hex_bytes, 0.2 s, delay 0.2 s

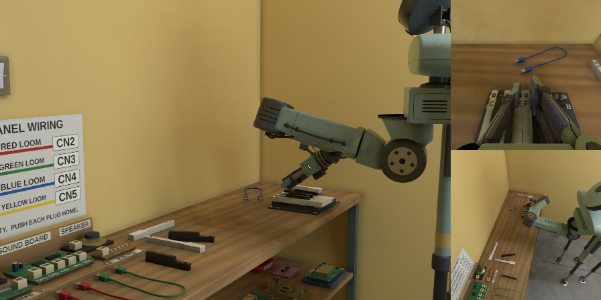R 214 366 1833, -69 59 42, 53 0 85, 18. Base. Camera 440, 0 14 99, 100 0 0

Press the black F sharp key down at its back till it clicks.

7C6801822800800800DA3800800800
